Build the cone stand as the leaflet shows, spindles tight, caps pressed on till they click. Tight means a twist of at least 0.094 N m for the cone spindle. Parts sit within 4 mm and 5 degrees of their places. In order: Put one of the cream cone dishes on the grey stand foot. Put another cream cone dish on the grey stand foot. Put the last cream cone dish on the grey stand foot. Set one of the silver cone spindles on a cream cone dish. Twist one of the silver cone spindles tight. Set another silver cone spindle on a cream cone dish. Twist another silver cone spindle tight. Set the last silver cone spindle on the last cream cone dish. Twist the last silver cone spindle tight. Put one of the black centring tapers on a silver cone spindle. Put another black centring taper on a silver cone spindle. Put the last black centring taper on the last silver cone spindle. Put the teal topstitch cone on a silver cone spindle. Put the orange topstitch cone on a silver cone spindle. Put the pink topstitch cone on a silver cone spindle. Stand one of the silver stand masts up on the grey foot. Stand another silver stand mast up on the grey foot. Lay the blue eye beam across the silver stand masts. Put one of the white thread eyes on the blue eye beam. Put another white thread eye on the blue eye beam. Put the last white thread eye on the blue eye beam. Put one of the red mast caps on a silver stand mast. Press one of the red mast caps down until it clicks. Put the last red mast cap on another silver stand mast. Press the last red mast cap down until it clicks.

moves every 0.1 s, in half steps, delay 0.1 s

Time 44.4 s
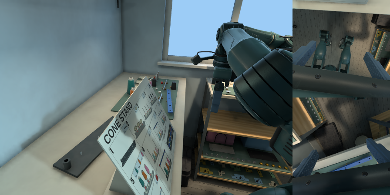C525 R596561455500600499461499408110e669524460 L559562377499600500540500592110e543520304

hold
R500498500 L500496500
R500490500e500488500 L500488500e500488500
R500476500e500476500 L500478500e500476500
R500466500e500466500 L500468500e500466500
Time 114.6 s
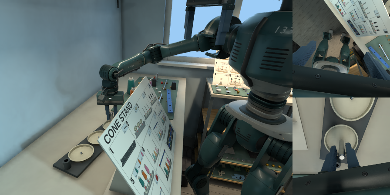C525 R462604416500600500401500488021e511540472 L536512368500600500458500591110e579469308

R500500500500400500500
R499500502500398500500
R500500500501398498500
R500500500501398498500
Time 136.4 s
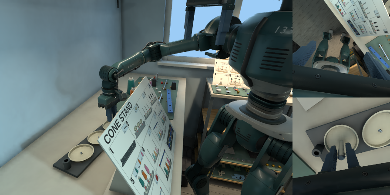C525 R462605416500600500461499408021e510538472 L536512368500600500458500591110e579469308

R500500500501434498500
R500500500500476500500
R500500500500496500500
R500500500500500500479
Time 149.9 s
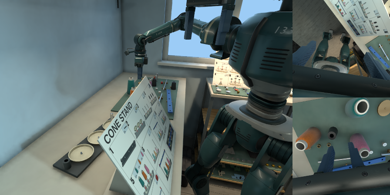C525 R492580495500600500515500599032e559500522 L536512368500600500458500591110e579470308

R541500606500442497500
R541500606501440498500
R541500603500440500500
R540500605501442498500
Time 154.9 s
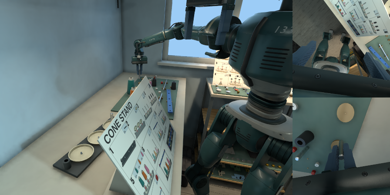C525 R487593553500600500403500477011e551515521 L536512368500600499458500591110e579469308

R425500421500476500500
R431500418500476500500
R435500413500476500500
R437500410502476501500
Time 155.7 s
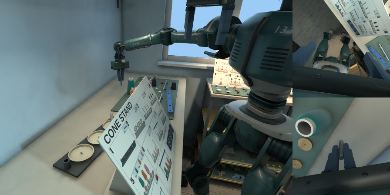C525 R458594516500600500418500443011e530522508 L536512368500600499458500591110e579469308

R456502400500474500500
R463502398500474500500
R469500395500474500500
R477500394500474500500
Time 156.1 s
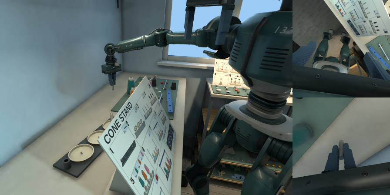C525 R448594495500600500431500428011e522523499 L536512368500600500458500591110e579469308

R480500391499474502500
R483500394499476502500
R484500392500476500500
R488502390498474499500
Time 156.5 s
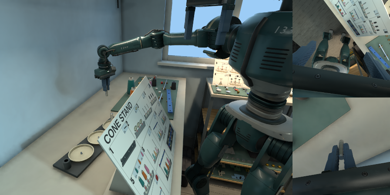C525 R444593472499600500445500416011e515524490 L536512368500600499458500591110e579469308

R492500391498474499500
R500500392500476500500e477496449
R505500392500478500500
R512500393500478500500
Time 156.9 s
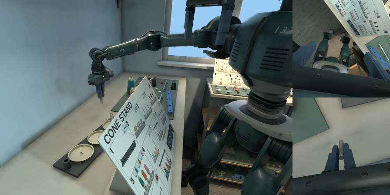C525 R442593449500600500462500407011e509525479 L536512368500600499458500591110e579469308

R517500394500478500500
R518500395499478502500
R520500393499478502500
R522500390498478499500
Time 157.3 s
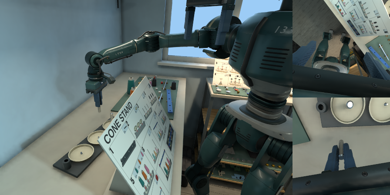C525 R445594426500600500478500403011e506525468 L536512368500600499458500591110e579469308

R522500393500478500500
R520502396500478500500
R518502408500480500500
R513510432500486500500
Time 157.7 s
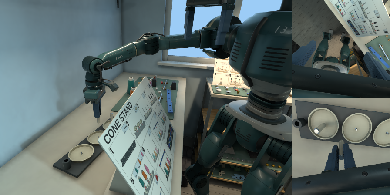C525 R450594403500600500494500400011e504526454 L536512368500600499458500591110e579469308

R508518462500492500500
R504514485
R501504496
hold
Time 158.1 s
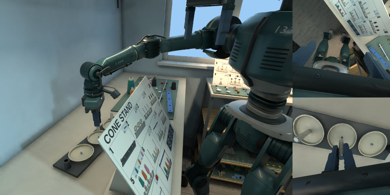C525 R452596393500600500501500400011e504528445 L536512368500600500458500591110e579469308

hold
R500502500500494500500
R499504502500486500500
R499506502500484500500
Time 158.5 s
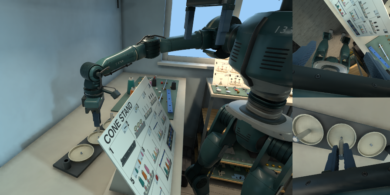C525 R452596393500600500504500400011e504528445 L536512368500600500458500591110e579469308

R498506499500484500500
R500506500498482499500
R500506500498482499500
R499506502500484500500
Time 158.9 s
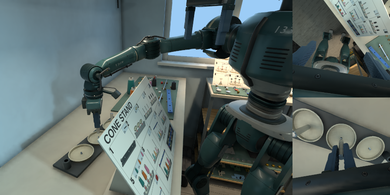C525 R452598393500600499516499401011e504529445 L536512368500600500458500591110e579469308

R500506500500482500500
R500506500500482500500
R500504500500482500500
R500504500500484500500
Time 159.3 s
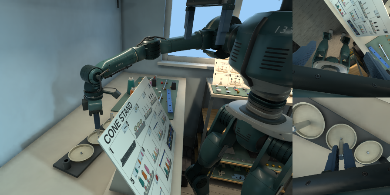C525 R452599393500600499530499405011e505529444 L536512368500600500458500591110e579469308

R499506502500484500500
R499508502498484499500
R498508499498486499500
R498512499500492500500
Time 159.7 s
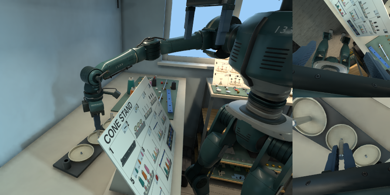C525 R452600393501600499541498409011e505530444 L536512368500600500458500591110e579469308

R500514500
R502516501
R500516500
hold
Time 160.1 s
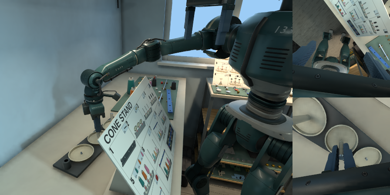C525 R452603393501600499543499410011e505531443 L536512368500600500458500591110e579469308

hold
R500504500
hold
hold
R498504499499542502500
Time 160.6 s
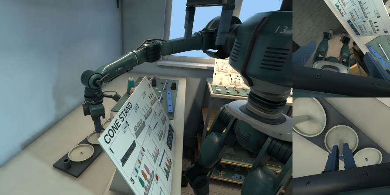C525 R452604393501600499543499410012e505532443 L536512368499600500458500591110e579469308

R498504499499586502500
R498504499499606502500
R498504499500608503500
R498504499500608503500
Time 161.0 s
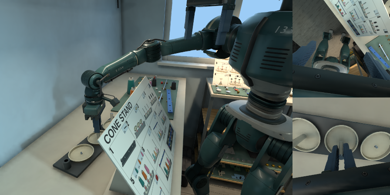C525 R452604393500600499495499400012e505532443 L536512368500600500458500591110e579469308

R499504502500608503500
R499504502500608503500
R499504502500608503500
R499504502500608503500
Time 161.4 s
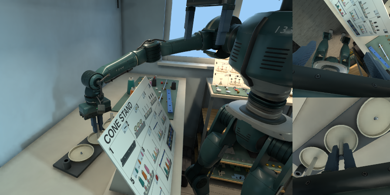C525 R451604393499600499420499440012e505532443 L536512368500600500458500591110e579469308

R499504502500608503500
R500504503500608503500
R500504503500608503500
R500504503500608503500e499494502
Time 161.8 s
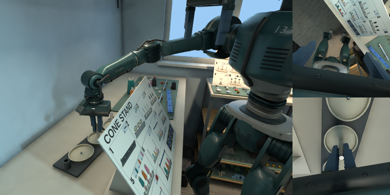C525 R451604393500600500401500515012e505533443 L536512368500600500458500591110e579469308

R500504503500610503500
R503504503502610504500
R503504503502608504500
R503504503502608501500
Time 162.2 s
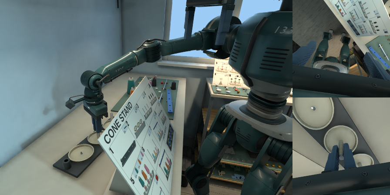C525 R451604393500600500441500581012e505532442 L536512368500600500458500591110e579469308

R503504503502610501500
R503504503502608501500
R504504501503608500500
R504504501503608500500
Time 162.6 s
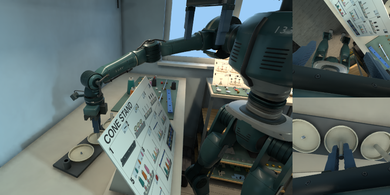C525 R451604393500600500516500599012e505532442 L536512368500600500458500591110e579469308

R504504501503608500500
R504504501503608500500
R503504500503608500500
R503504500502608501500
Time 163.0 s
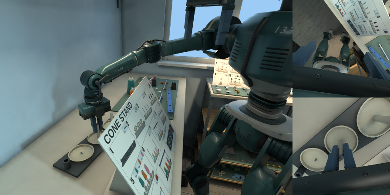C525 R451604393501600500575500566012e505533442 L536512368500600500458500591110e579469308

R503504500500608500500
R503504500500608500500
R503502497500602500500
R501502498500564500500
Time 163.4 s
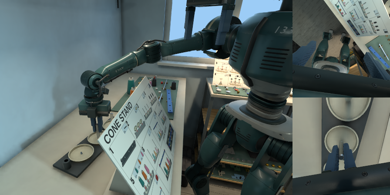C525 R451604393501600500599499484012e505533442 L536512368500600500458500591110e579469308

R501502498500524500500
hold
hold
R501502498498500499510
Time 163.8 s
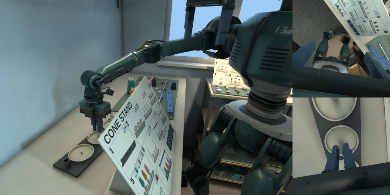C525 R451604393501600499594499465012e505533443 L536512368500600500458500591110e579469308

R501500496498494499509
R500500497501454498500
R500498500501412498500
R499498502500392500500
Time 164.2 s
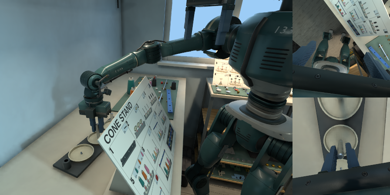C525 R452604393502600500599498488021e506533442 L536512368500600500458500591110e579469308

R499500502500388500500
R499500502500388500500
R500500500501388498500
R500500500501386498500
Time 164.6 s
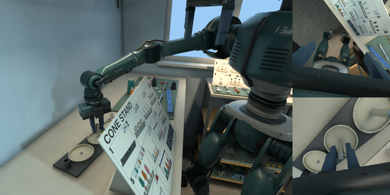C525 R452604393501600500583499556021e505533442 L536512368500600500458500591110e579469308

R500500500501386498500
R498498499498388499500
R498500499498388499500
R500500500500386500500
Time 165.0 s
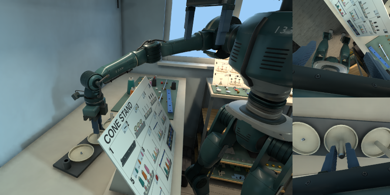C525 R451604393500600501504499600021e505532441 L536512368500600500458500591110e579469308

R500500500501388498500
R499500502501388498500
R500500500501388498500
R500500500500388500500
